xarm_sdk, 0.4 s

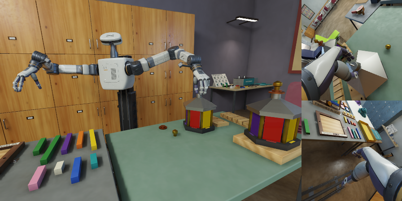R 601 -270 283, 0 0 -100, 100 0 0, 96, tips 15 -12 123, 21 106 124, 4 106 125, -13 107 122, -28 104 102. L 260 729 226, 0 1 -100, -85 -53 0, 46, tips 15 -16 124, 23 -77 126, 6 -78 126, -10 -40 66, -22 -39 59. Base. Camera 1164 759 368, -91 -35 -21, -35 94 -4
right.set_servo_cartesian([601.2, -270.2, 282.6, -180.0, 0.0, 90.0])
right.set_gripper_position(850)
right.move_thumb(15.0, -12.0, 123.1)
right.move_index(21.1, 105.6, 124.2)
right.move_middle(4.0, 106.3, 125.3)
right.move_ring(-12.5, 106.7, 121.6)
right.move_little(-28.1, 104.4, 102.2)
left.set_servo_cartesian([260.3, 729.5, 225.6, -179.7, 0.3, -58.0])
left.set_gripper_position(411)
left.move_thumb(14.9, -16.2, 124.4)
left.move_index(23.4, -77.4, 125.9)
left.move_middle(6.2, -77.8, 125.8)
left.move_ring(-9.9, -39.9, 66.0)
left.move_little(-21.5, -39.2, 59.3)
base.move(0.0, 0.0, 0.0)

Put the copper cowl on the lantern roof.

right.set_servo_cartesian([601.1, -270.5, 282.6, -180.0, 0.0, 90.0])
left.set_servo_cartesian([260.6, 729.3, 279.5, -179.7, 0.3, -58.0])
left.set_gripper_position(413)
left.move_thumb(14.9, -16.3, 124.4)
left.move_ring(-9.9, -39.9, 65.5)
left.move_little(-21.4, -39.2, 59.3)
base.move(-0.1, 0.1, 0.0)
